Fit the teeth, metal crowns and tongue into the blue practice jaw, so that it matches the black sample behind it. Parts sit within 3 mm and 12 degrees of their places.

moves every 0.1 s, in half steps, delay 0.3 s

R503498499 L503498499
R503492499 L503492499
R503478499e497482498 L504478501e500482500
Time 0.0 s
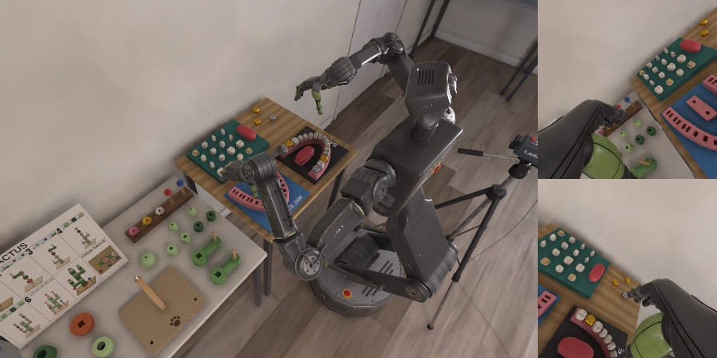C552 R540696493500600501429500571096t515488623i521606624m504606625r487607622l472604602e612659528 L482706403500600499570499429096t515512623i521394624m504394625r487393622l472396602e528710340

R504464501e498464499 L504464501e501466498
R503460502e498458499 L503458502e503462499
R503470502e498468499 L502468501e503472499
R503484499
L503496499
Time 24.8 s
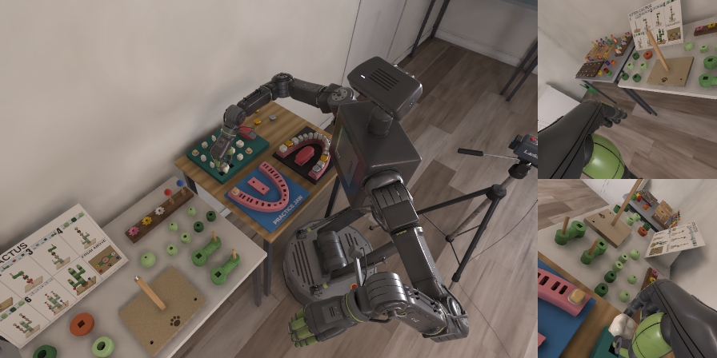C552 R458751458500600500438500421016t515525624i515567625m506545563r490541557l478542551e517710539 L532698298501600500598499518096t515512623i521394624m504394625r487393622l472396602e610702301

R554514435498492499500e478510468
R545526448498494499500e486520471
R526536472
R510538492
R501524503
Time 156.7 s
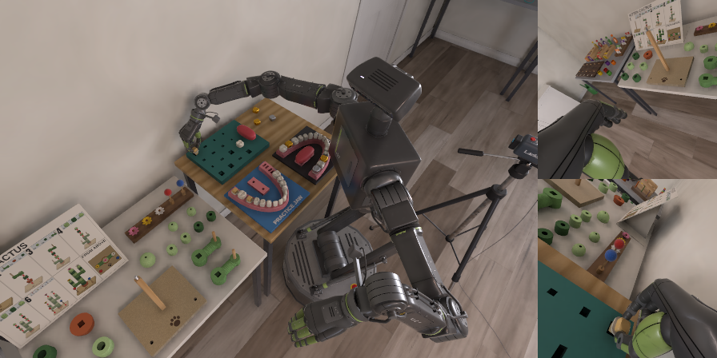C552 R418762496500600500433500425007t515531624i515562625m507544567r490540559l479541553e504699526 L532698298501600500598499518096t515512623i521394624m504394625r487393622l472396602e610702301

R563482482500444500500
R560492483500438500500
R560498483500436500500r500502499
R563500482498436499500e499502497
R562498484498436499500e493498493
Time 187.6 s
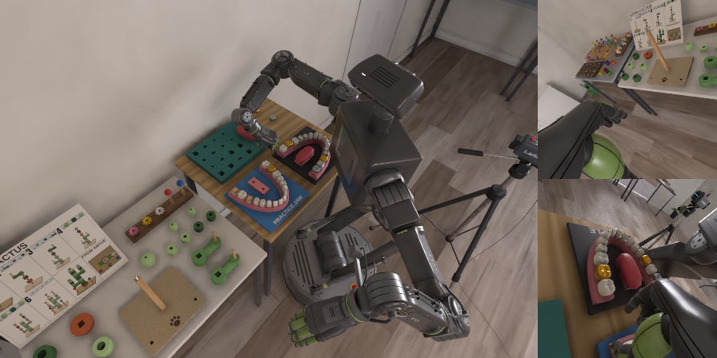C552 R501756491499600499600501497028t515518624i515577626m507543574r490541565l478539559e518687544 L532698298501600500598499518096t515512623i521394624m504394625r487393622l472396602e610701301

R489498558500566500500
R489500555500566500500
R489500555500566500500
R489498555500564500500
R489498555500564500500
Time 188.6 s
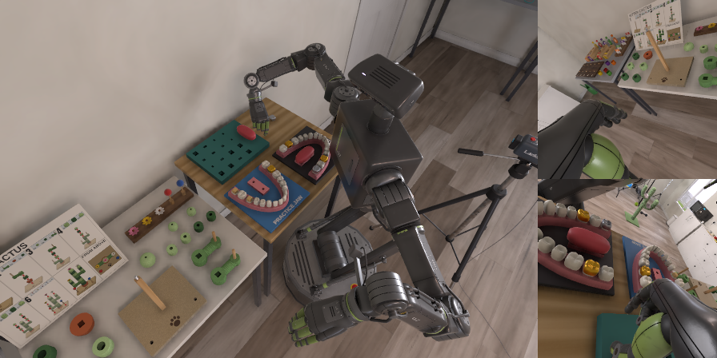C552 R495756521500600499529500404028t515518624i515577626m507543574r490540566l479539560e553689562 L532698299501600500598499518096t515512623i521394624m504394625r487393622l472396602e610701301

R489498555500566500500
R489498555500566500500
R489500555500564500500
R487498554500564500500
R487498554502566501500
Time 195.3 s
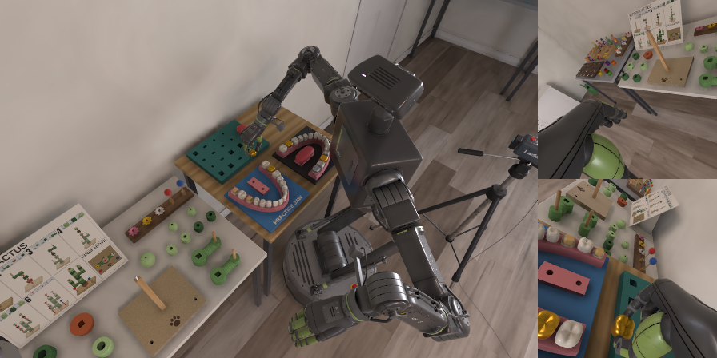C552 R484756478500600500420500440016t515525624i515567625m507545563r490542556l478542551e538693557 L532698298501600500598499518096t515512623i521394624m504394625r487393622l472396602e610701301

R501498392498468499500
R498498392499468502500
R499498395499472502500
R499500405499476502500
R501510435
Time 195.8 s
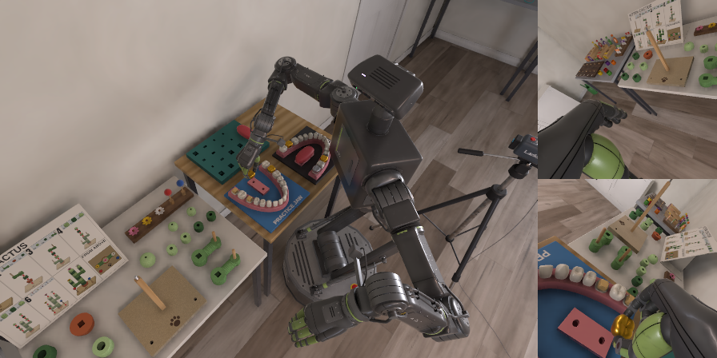C552 R483756448500600500442500418016t515525624i515567625m507545563r490542556l478542551e514696539 L532698298501600500598499518096t515512623i521394624m504394625r487393622l472396602e610701301

R503520468498496499500e481510468
R502516489
hold
R502498504499500502500
hold
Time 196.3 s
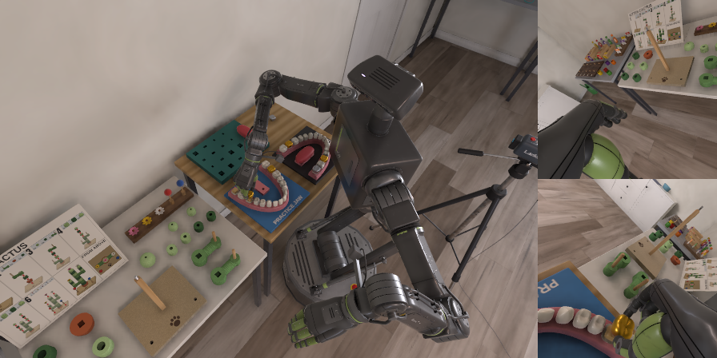C552 R483758430500600501455501411016t515525624i515567625m507545563r490542556l478542551e504699526 L532698298501600500598499518096t515512623i521394624m504394625r487393622l472396602e610701301

R501498503
hold
hold
R502498504
R501498506
hold
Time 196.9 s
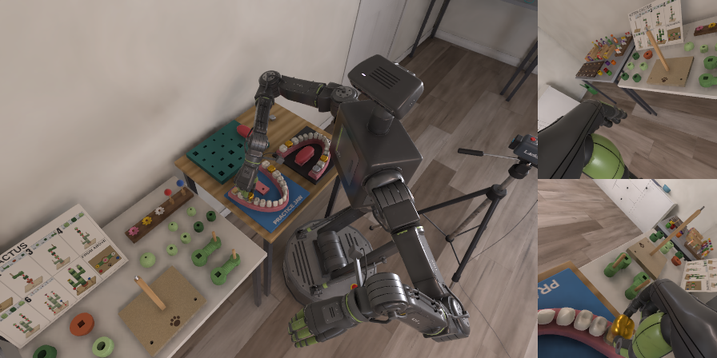C552 R483759429500600500455500411016t515525624i515567625m507545563r490542556l478542551e504699526 L532698298501600500598499518096t515512623i521394624m504394625r487393622l472396602e610701301

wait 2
R501500503
R501504506
R502508508500502500500
R500508507
R501508506
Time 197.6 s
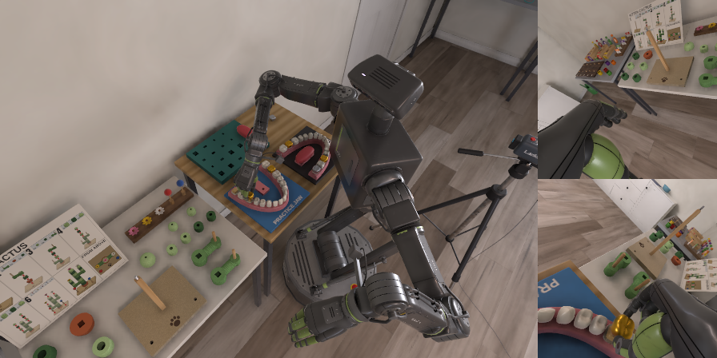C552 R483759430500600500455500411016t515525624i515567625m507545563r490542556l478542551e505699527 L532698298501600500598499518096t515512623i521394624m504394625r487393622l472396602e610701301

R501508503
R501510503
R502510501
R503510502
R502510501
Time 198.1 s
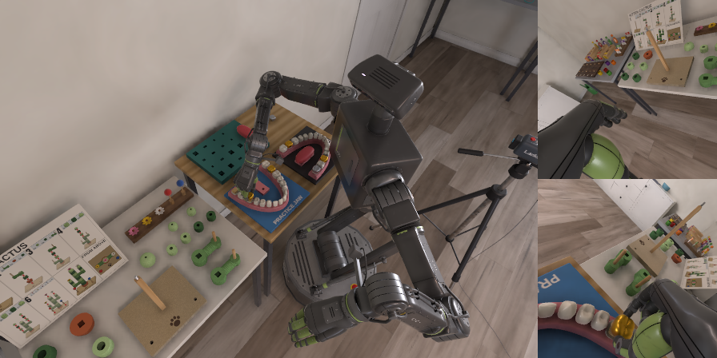C552 R483762431500600500454500411016t515525624i515567625m507545563r490542556l478542551e505700527 L532698298501600500598499518096t515512623i521394624m504394625r487393622l472396602e610701301

R501508503
R502508501
R501506503
R502504501
hold
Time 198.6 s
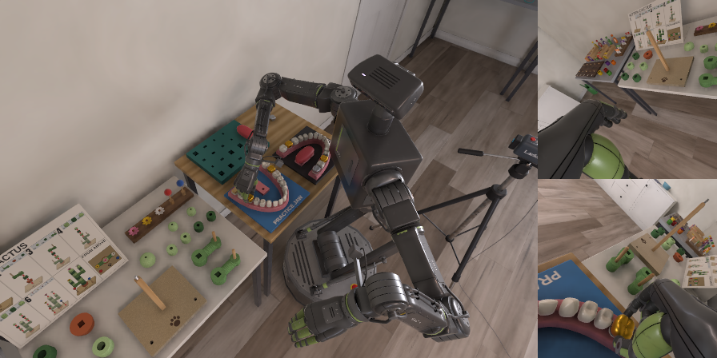C552 R483765431500600500454500411016t515525624i515567625m507545563r490542556l478542551e505702527 L532698298501600500598499518096t515512623i521394624m504394625r487393622l472396602e610701301

R501498503
hold
hold
hold
hold
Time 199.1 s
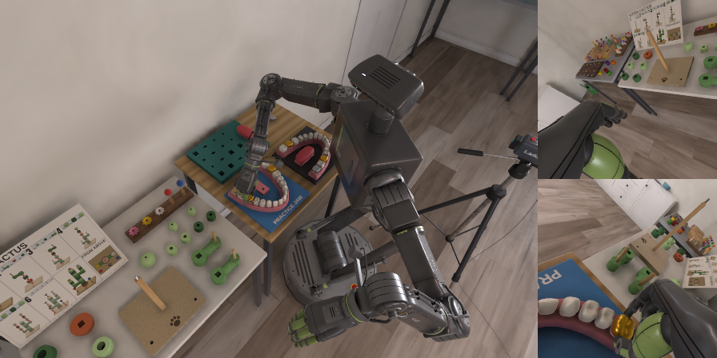C552 R483766431500600500454500411016t514525624i515567625m507545563r490542556l478542551e505703527 L532698298501600500598499518096t515512623i521394624m504394625r487393622l472396602e610701301

hold
Ri502490498r500501499
R501496503t500505499i501496499
Rt500499500i500501500r500499500
R502492501t500497500i499502500r500499500
R502476501t500495500i500504500
R502460508t500493500i500507500m500499504r500500503l500499501
R508456537500502500500m500499506r500499504l500499503
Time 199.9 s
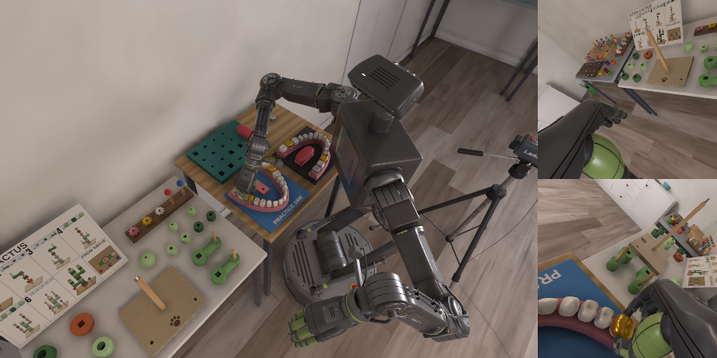C552 R483765431500600500454500411018t514524624i515569625m507545563r490542556l478542551e505702527 L532698298501600500598499518096t515512623i521394624m504394625r487393622l472396602e610701301

R513460569500506500500t501497500m500500507r500499508l500499503
R518474595500510500500m500500506r500499506l501498506
R520490606501512498500m500500505
R519498610501514498500r500500502l500500503
R519498607500514500500m500500502r500500502l500500502
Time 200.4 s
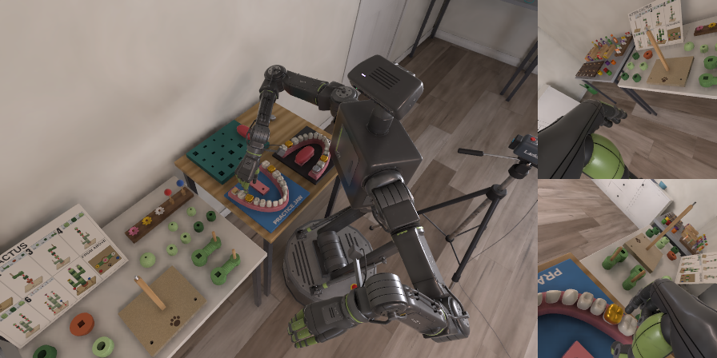C552 R485756443499600500451500413028t515517624i515576625m507544570r490540563l478540555e514697539 L532698298501600500598499518096t515512623i521394624m504394625r487393622l472396602e610701301

R520500608500514500500
R519500610501514498500
R518500609501514498500
R518498609500514500500
R519500607500514500500
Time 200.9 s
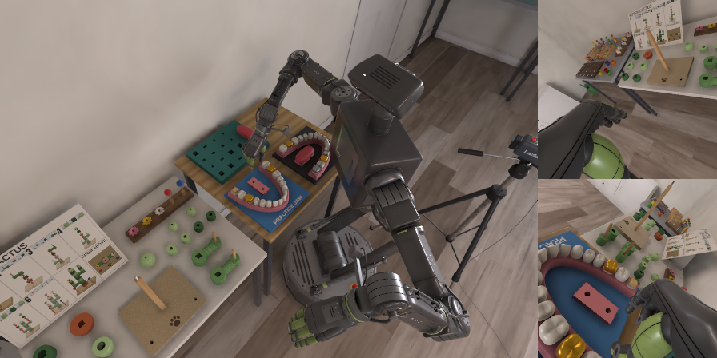C552 R490756470500600500440500420028t515517624i515576625m507544574r490540566l479539559e534693555 L532698298501600500598499518096t515512623i521394624m504394625r487393622l472396602e610701301

R518500609501514498500e601478518
R516500611501514498500e595484509
R516498608500514500500e593488503
R516500608500514500500
R518500609501514498500
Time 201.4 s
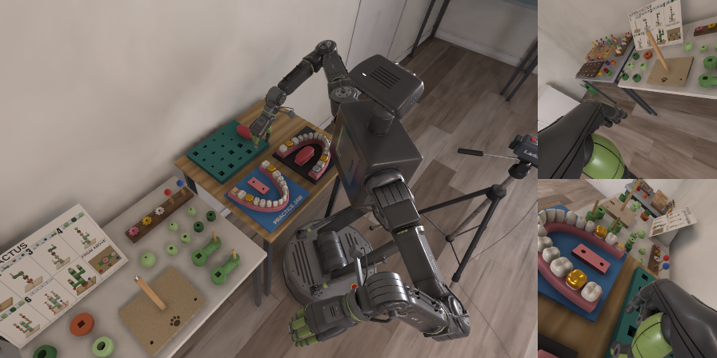C552 R495756502500600500429500429028t515517624i515576625m507544574r490540566l479539559e568686564 L532698298501600500598499518096t515512623i521394624m504394625r487393622l472396602e610701301

R518498609501514498500
R516500608503514499500
R515500609502514501500e550506491
R516500608500514500500e540512491
R517504606500514500500e532514493
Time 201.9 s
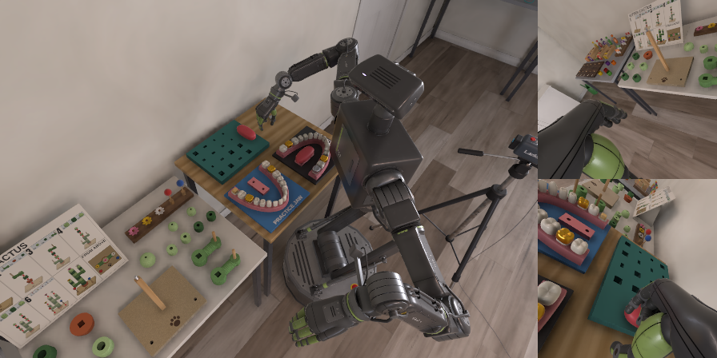C552 R501756531500600500420500440028t515517624i515576625m507544574r490540566l479539559e587683562 L532698299501600500598499518096t515512623i521394624m504394625r487393622l472396602e610701301

R517512603501514498500e518514495
R512528586501512498500e506516499
R510546567501510498500
R505552539
R500546517502504501500
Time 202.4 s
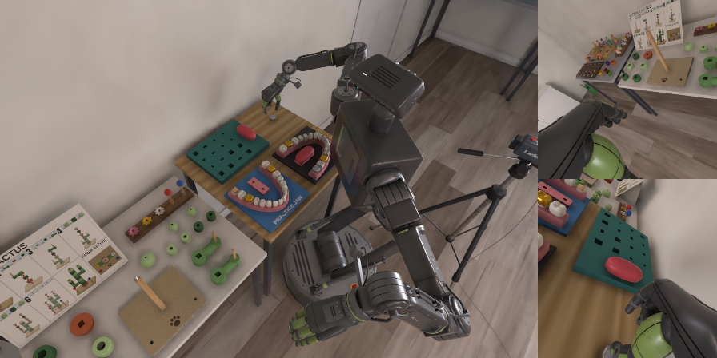C552 R505758556500600499414500449028t515517624i515576625m507544574r490540566l479539559e594686561 L532698299501600500598499518096t515512623i521394624m504394625r487393622l472396602e610701301

R498528503
hold
hold
hold
hold
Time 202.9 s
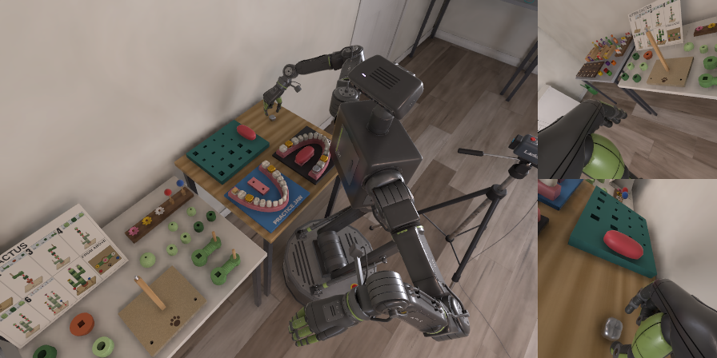C552 R506769564500600500412500453028t515517624i515576625m507544574r490540566l479539559e592690561 L532697299501600500598499518096t515512623i521394624m504394625r487393622l472396602e610701301

hold
hold
R498498496
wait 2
R498500499
hold
R498506499500498500500t500503500i501497500
R501520498500492500500t500507499i501493499m500500499r500500498l500500499
R503530499500490500500t500502500i500498500m500500501r499500500l501500500
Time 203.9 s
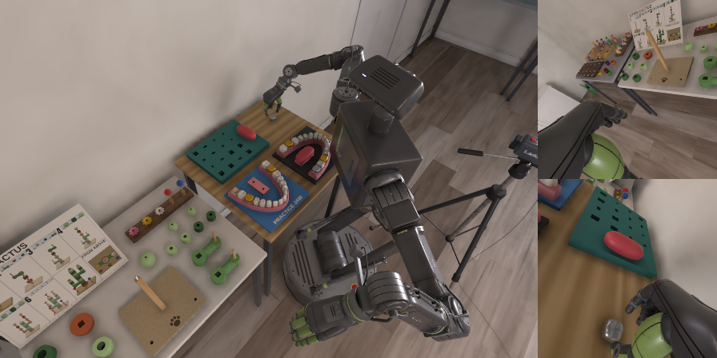C552 R506768563500600500412500453028t515517624i515576625m507544574r490540566l479539559e592690561 L532698299501600500598499518096t515512623i521394624m504394625r487393622l472396602e610701301

R501532498t500499500i500501500l500500501
R498524499500498500500r500500501
R500512500
R500502500
hold
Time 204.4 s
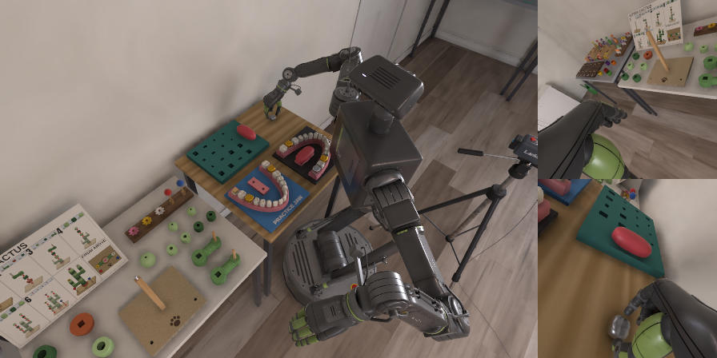C552 R507774563500600500414500449023t515521624i515573625m507543574r490540566l479539559e590692562 L532698299501600500598499518096t515512623i521394624m504394625r487393622l472396602e610701301

hold
Rt500505500i500496500
hold
Ri500496500
Rt500504500i500496500
Ri500496500
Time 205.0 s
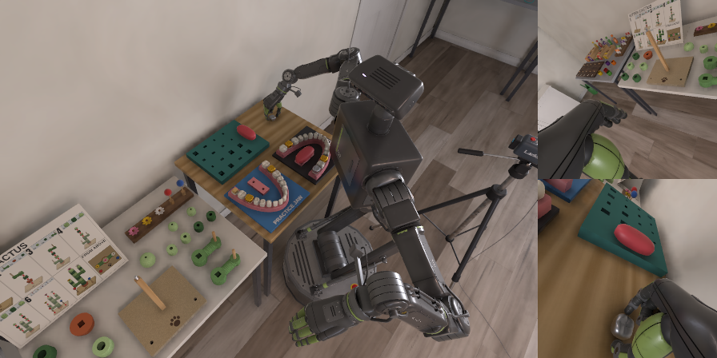C552 R507776563500600500414500448024t515520624i515574625m507544575r490540566l478539560e590693562 L532698299501600500598499518096t515512623i521394624m504394625r487393622l472396602e610701301

Rt500503500i500496500
Ri500497499m500500499l501500499
Rt501506498i501493498m500500497r500500498l501500498
Rt501510497i501490497r500500497l501500497
Rm500500497
Rt500511498m500500497r500500497l501500497
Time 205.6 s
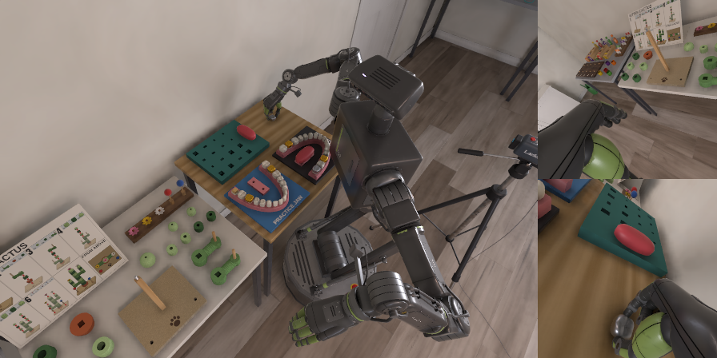C552 R507776563500600500414500448017t515524624i515568625m507544574r490540566l479539559e590693562 L532698299501600500598499518096t515512623i521394624m504394625r487393622l472396602e610701301

Rm500500497r500500497
Rm500500497l500500498
Rt501510498i501490498m500500497r500500497l500500498
hold
R498490499m500500497r500501497l500501498
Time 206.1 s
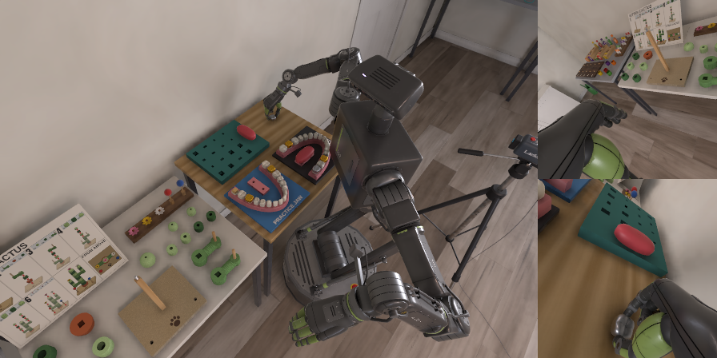C552 R507776563500600500414500448016t515525624i515568625m507544569r490540561l479539555e590693562 L532698299501600500598499518096t515512623i521394624m504394625r487393622l472396602e610701301

R498470499
R496446495500498500500m500500497r500501498l500501498
R495426487500496500500
R489424466500494500500
R480438440498494499500m500501499r499501499l500501499
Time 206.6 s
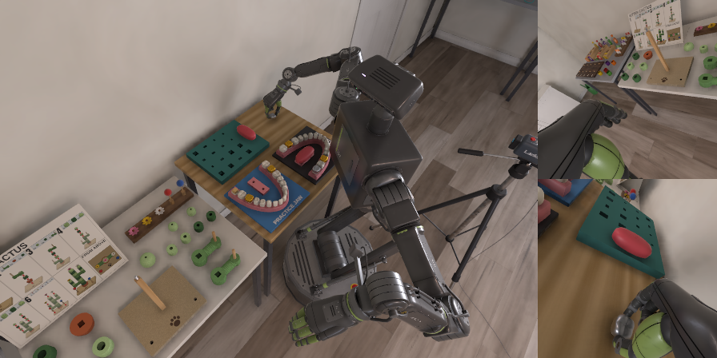C552 R506770563500600500415500448016t515525624i515568625m507544565r490541558l479540552e591691561 L532698299501600500598499518096t515512623i521394624m504394625r487393622l472396602e610701301

R473460419498492499500
R468482405500490500500
R468494398500490500500r500502499
R467500395500492500500
R466500397500492500500
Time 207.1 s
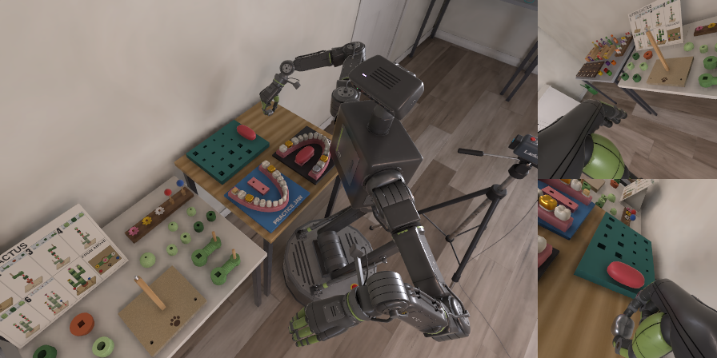C552 R502756549500600500418500443016t515525624i515568625m507545563r490542556l478541551e592686561 L532698299501600500598499518096t515512623i521394624m504394625r487393622l472396602e610701301

R466500397498492499500
R466498397498492499500
R468498398499492502500
R468498398499492502500
R468498398500492500500
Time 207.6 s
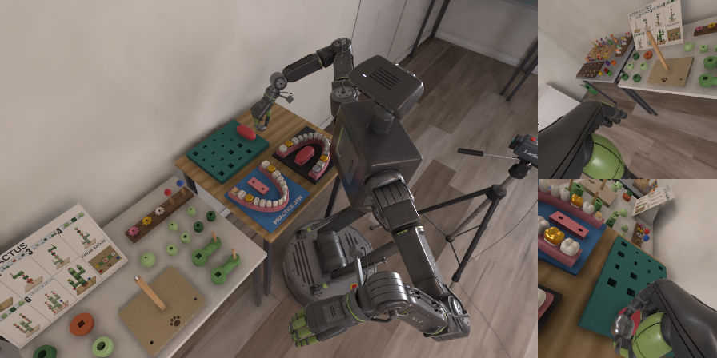C552 R493756521501600500423500437016t515525624i515568625m507545563r490543556l478541551e578684564 L532698299501600500598499518096t515512623i521394624m504394625r487393622l472396602e610701301

R468500398500492500500
R467500400498492499500
R470498399498492499500e400518473
R468498398499492502500e399512463
R467498400499492502500e402512455
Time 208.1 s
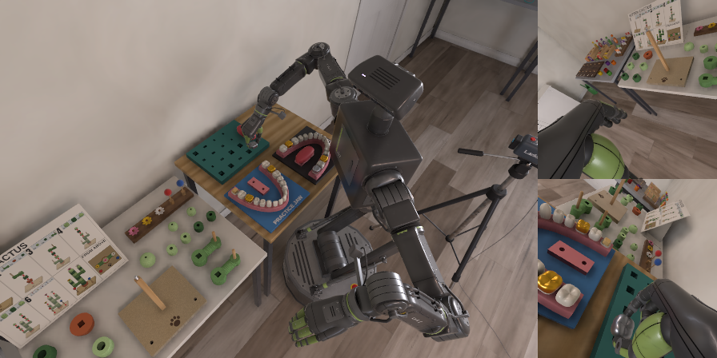C552 R484756494500600500428500431016t515525624i515568625m507545563r490543556l478541551e556689563 L532698298501600500598499518096t515512623i521394624m504394625r487393622l472396602e610701301

R468500401500492500500e405518447
R470498399500490500500e408516440
R470498399499490502500e414512434
R470498402499492502500t500510498i502490498
R473498409499494502500
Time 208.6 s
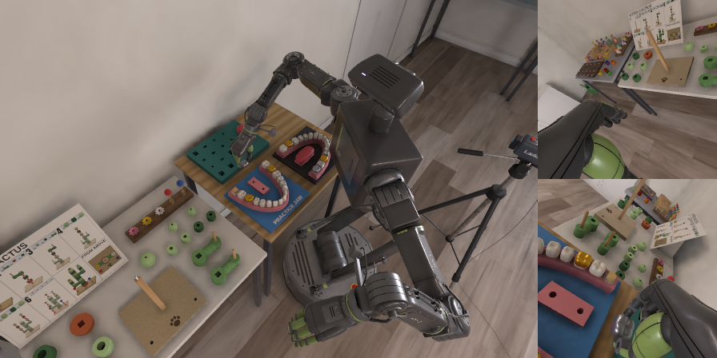C552 R474756463501600500434501424016t515525624i515568625m507545563r490543556l478541551e524694548 L532698298501600500598499518096t515512623i521394624m504394625r487393622l472396602e610701301

R479502425500496500500
R487514455
R494518481
R499510497
hold
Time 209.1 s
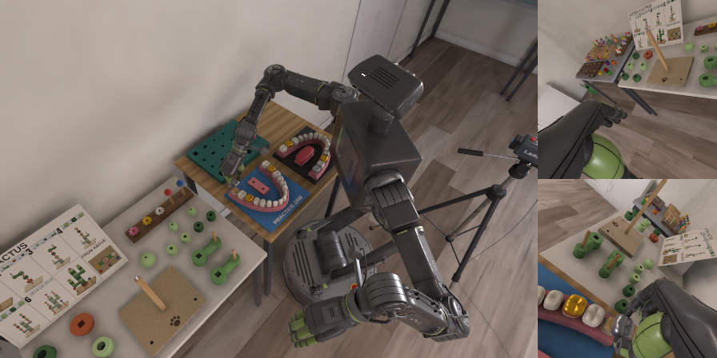C552 R468757442501600500438501421016t515525624i516568625m507545563r490543556l478541551e509697533 L532698298501600500598499518096t515512623i521394624m504394625r487393622l472396602e610701301

hold
hold
hold
hold
R504498505
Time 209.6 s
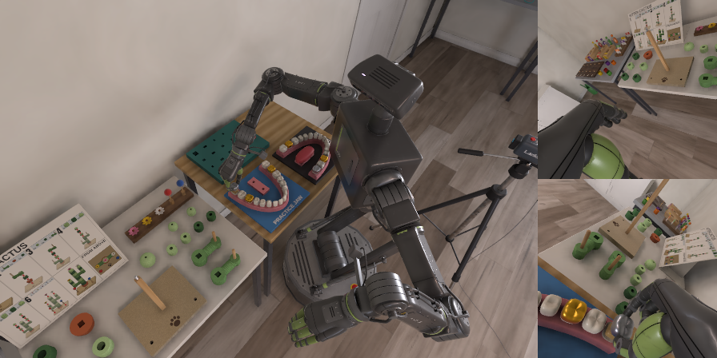C552 R467759441500600500438500421016t514525624i516568625m507545563r490543556l478541551e507698531 L532698298501600500598499518096t515512623i521394624m504394625r487393622l472396602e610701301

hold
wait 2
R501500503
R502504504499500502500
R503508502
R503510502
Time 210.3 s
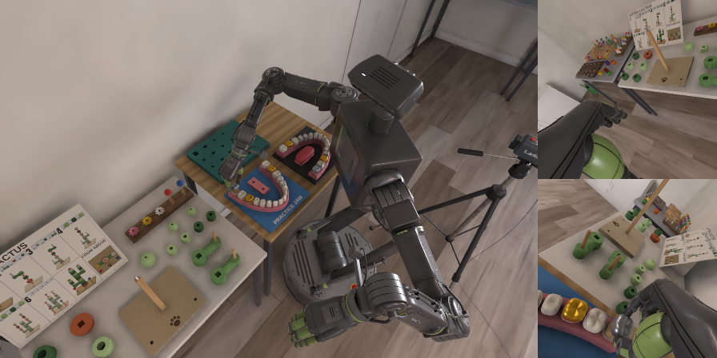C552 R467759441500600500438500421016t514525624i516568625m507545563r490543556l478541551e507698531 L532698298501600500598499518096t515512623i521394624m504394625r487393622l472396602e610701301

R501510503
R501510503
R502510501
R502510501
R502510501
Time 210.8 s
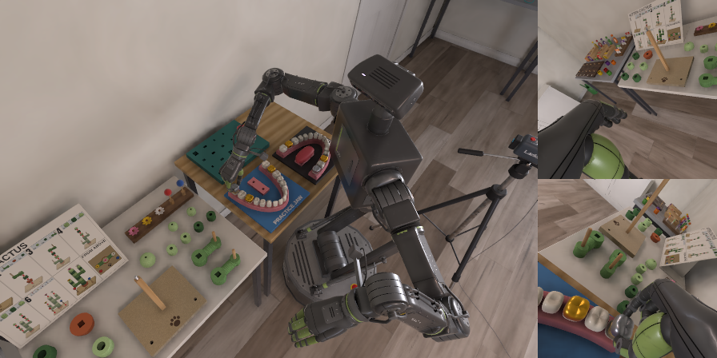C552 R467762441500600500438500421016t514525624i516568625m507545563r490543556l478541551e508700531 L532698298501600500598499518096t515512623i521394624m504394625r487393622l472396602e610701301

R502508501
R501508503
R502506504t502510498
R502504504
hold
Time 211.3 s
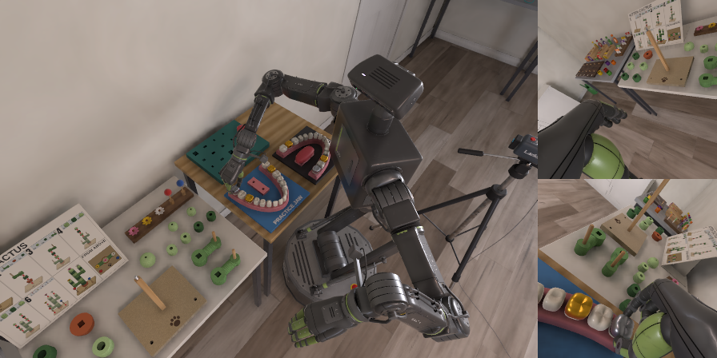C552 R467765441500600500438500421016t514525624i516568625m507545563r490543556l478541551e508701531 L532698298501600500598499518096t515512623i521394624m504394625r487393622l472396602e610701301

R501502503
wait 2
Rt501507499i501493499
R501500503t500502500i500498500
R501498503t500499500i500501500
R502494504t500497500i500503500
R502480504t500495500i500505500m500500501
R503464507t500482500i500518500m500499505r500499502l501498503
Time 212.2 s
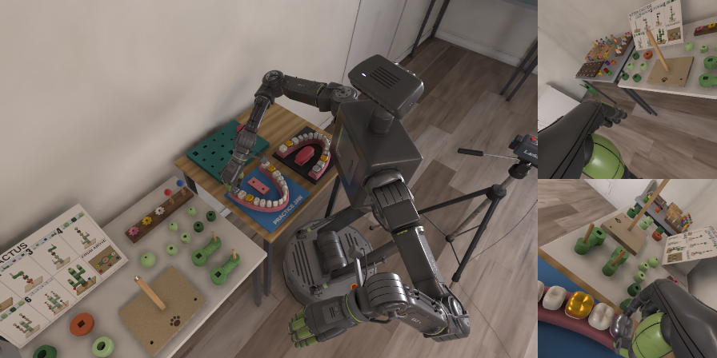C552 R467766441500600500438500421017t515525624i516568625m507545563r490543556l478541551e508702531 L532698298501600500598499518096t515512623i521394624m504394625r487393622l472396602e610701301

R503456531t500485500i499515500m500499506r500498506l501498505e515470527
R506458562m499500506r500498504l500499504
R508472588498502499500m499500506r500498506l500499502
R510488599m500500505r500499505l500500502
R509498603500502500500r500499505
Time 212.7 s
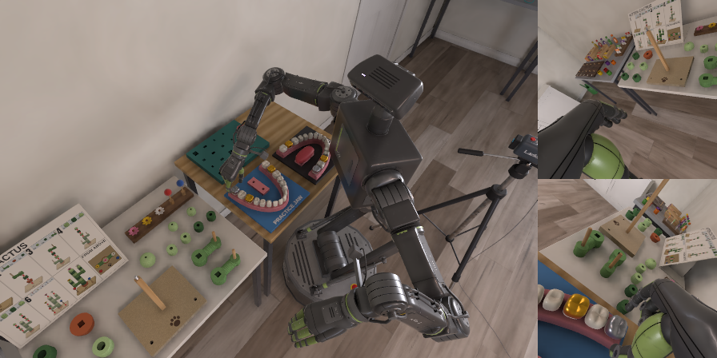C552 R468760443500600500438500421038t515511625i515584626m507544567r490542558l479540553e509698533 L532698298501600500598499518096t515512623i521394624m504394625r487393622l472396602e610701301

R508500605m500500502r500500502
R508500605500502500500r500500501l500500502
R507500604
R508500602500502500500
R508500605l501500501
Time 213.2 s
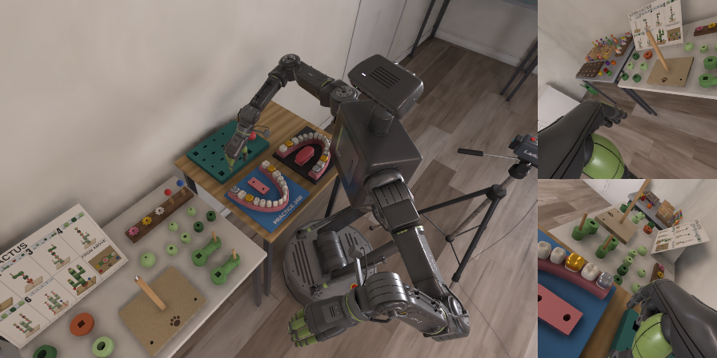C552 R470756469500600499437499422043t515507624i515586625m506544574r490540565l478539557e526694550 L532698298501600500598499518096t515512623i521394624m504394625r487393622l472396602e610701301

R508500605501502498500l501500501
R508500605501502498500
R508500602502502501500
R508500602502502501500
R508504598
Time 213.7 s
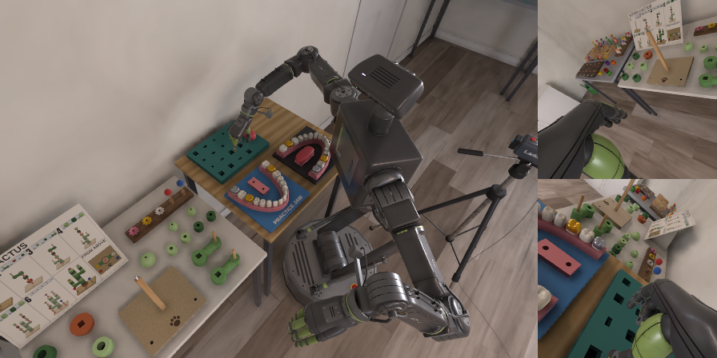C552 R472756497500600499435499424043t515507624i515586625m506544574r490540566l479539559e545690560 L532698298501600500598499518096t515512623i521394624m504394625r487393622l472396602e610701301

R507508589500502500500
R505516564
R503520538
R500514517
hold
